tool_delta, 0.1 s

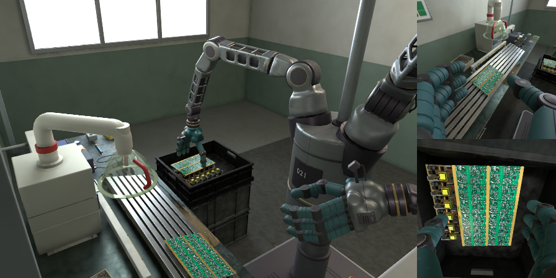R -95 1048 1851, -2 100 1, -66 -2 75, 187, tips 0 -110 232, 37 107 235, 0 106 235, -37 107 235. L 261 584 750, -88 34 33, 35 0 94, 99, tips 0 65 232, 37 -62 234, 0 -63 234, -37 -62 234. Camera 1749, 0 44 90, 100 -1 0

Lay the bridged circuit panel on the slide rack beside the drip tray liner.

R525463464500501491510t500494500i500505500m500506500r500505500 L500500500500500500501t500500500i500500500m500500500r500500500
